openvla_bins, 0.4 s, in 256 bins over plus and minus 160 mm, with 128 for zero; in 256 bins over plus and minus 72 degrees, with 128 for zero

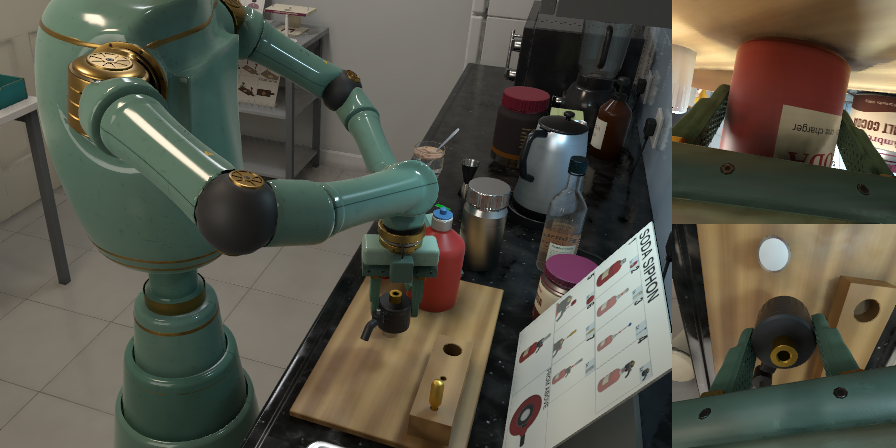R 92 131 1034, -3 87 50, 100 2 2, 51. L 179 98 1207, 34 83 -45, 91 -18 37, 92. Base. Camera 740, 4 -87 -50

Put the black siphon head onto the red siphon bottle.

150 58 130 127 155 144 95 128 128 128 128 128 128 190 128 128 128
